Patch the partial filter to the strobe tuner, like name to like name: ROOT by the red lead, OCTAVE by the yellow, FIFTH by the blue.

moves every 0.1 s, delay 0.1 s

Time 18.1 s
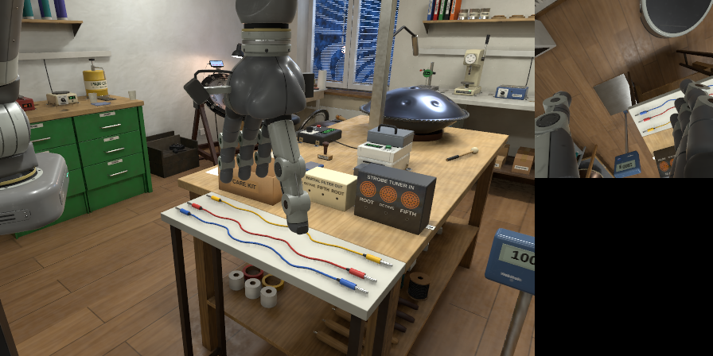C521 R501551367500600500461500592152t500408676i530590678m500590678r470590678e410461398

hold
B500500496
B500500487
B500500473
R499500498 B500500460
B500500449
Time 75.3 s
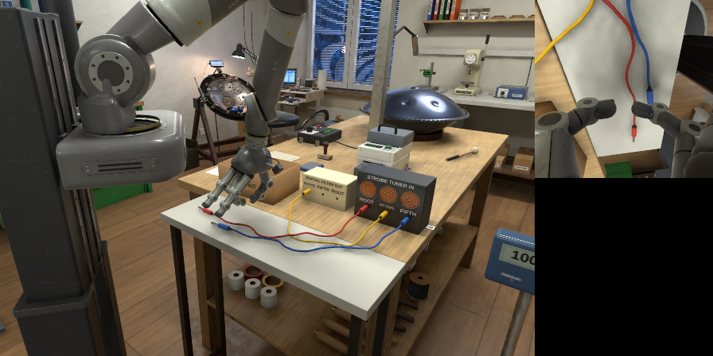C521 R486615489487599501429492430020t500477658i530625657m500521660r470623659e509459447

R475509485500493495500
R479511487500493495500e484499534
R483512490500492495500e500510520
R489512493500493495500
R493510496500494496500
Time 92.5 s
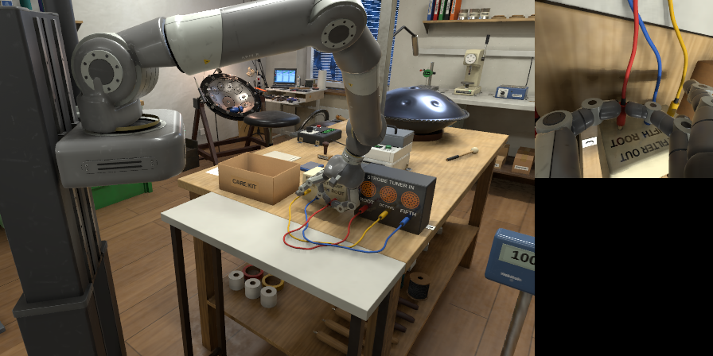C521 R551623507477592531422463552005t500484657i530594676m500512659r470598675e529494421

R507499510507497494500
R506499509505497496500
R506498509
hold
hold
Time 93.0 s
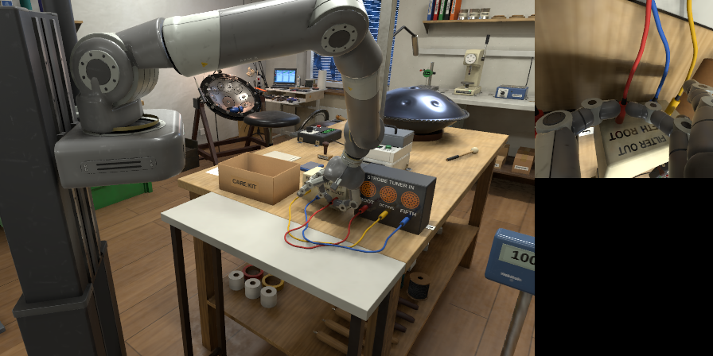C521 R552623509481591537419464546005t500483658i530594676m500512659r470598675e530495418

R502498504
R500498502t500517489m500475484r500499500
R499498500
R498498499t500517488r500498500
Rr500497501
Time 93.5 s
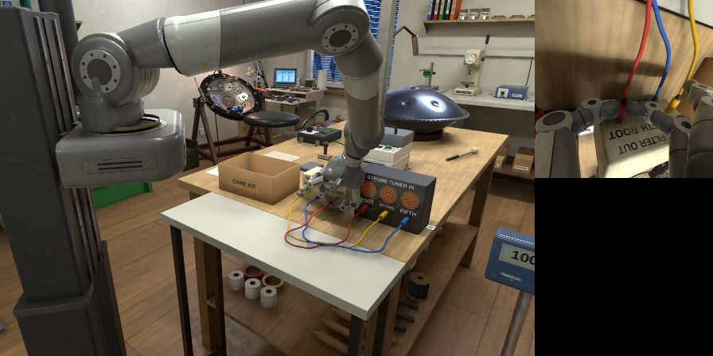C521 R552623509482591538419465546005t500483658i530594676m500511659r470597675e530495418

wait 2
R499499500t500509494m500487493r500501500
Rt500501500m500499500
R499496499t500498500m500501500
R499494497500500500500t500497500m500502500
R498490493t500497499m500503499
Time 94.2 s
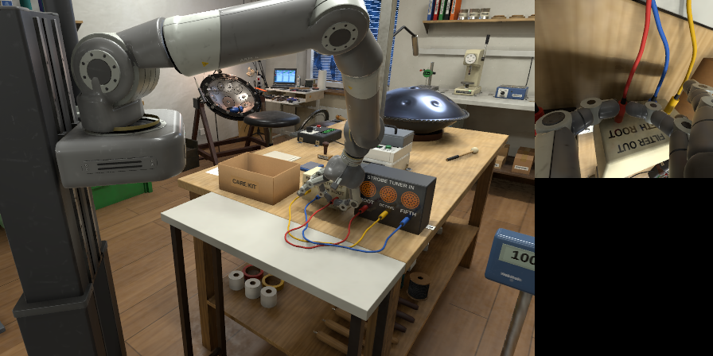C521 R552622509482591538418465546008t500481659i530594676m500513660r470596676e529494417

R497486489
R494482484498501499500t500500499i500513494m500503500r500512494
R489481481495501499500t500498500i500517491m500505501r500517490
R486479480493502498500t500490500i500517490m500513501r500520487
R483478481491503497500t500485501i500516489m500516500r500514490
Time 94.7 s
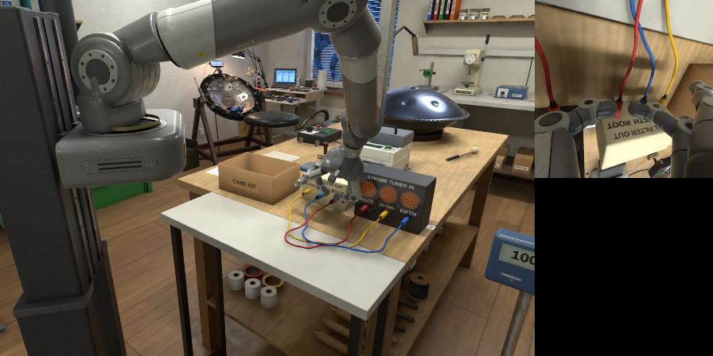C521 R548613501484593534419468549016t500478658i530607670m500518660r470608669e524479414

R483477482490503497500i500514490m500513500r500512491
R484477482490503497500i500510492r500508494
R484477482490504497500r500505496e477464512
R484476482490504497500t500499500i500502498e476466512
R484476483490503498500i500505496
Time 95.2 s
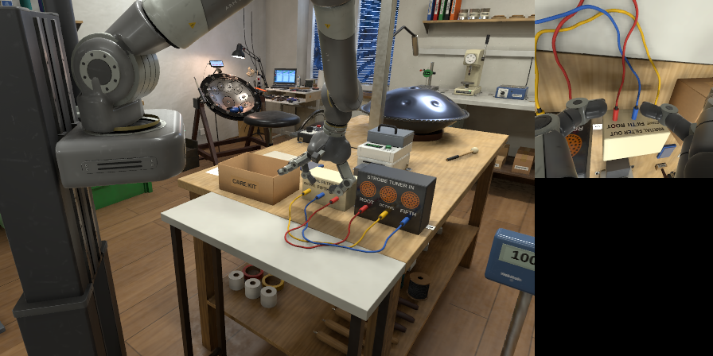C521 R540602491491598520421481558044t500465658i530621660m500533660r470624658e515461420

R486478485490503498500
R490483488491503498500i500503497
R493488493494502498500
R496494496
R499499499498500500500
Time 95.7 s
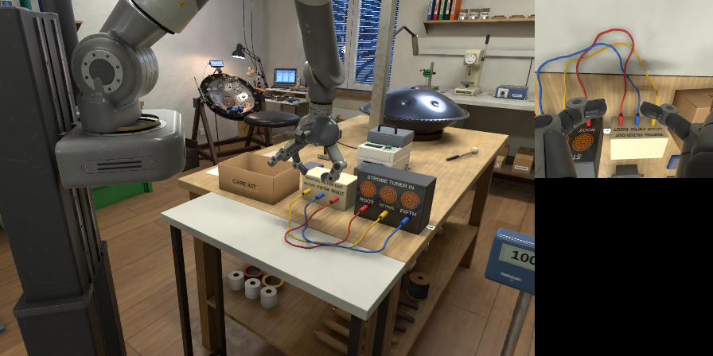C521 R533591484497600505424494564045t500464658i530625657m500533660r470624657e503447426

R501500500
hold
hold
hold
hold
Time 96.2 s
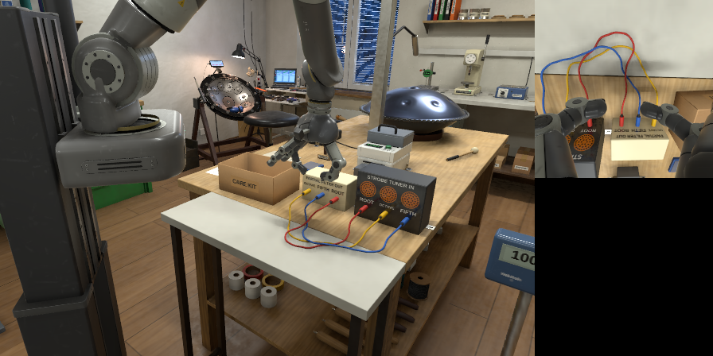C521 R533591483496600503424495564045t500464658i530625657m500533660r470624657e503447427

hold
hold
hold
hold
hold
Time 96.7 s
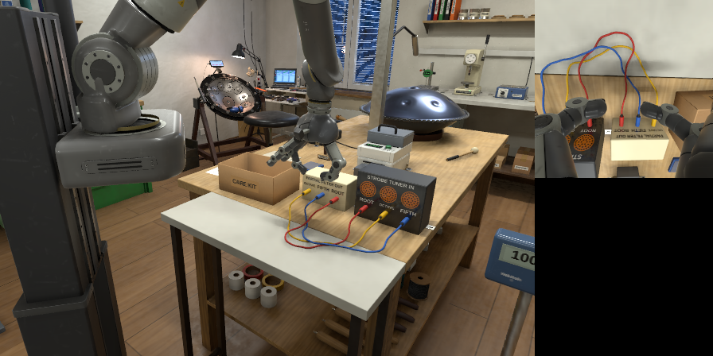C521 R533591483496600503424495564045t500464658i530625657m500533660r470624657e503447427

hold
hold
hold
hold
hold
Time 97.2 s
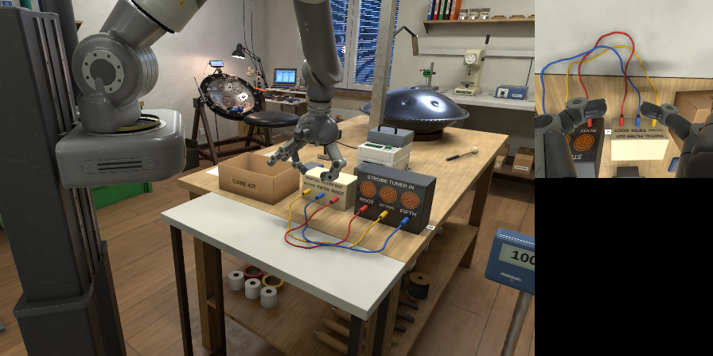C521 R533591484496600503424495564045t500464658i530625657m500533660r470624657e503447427

done
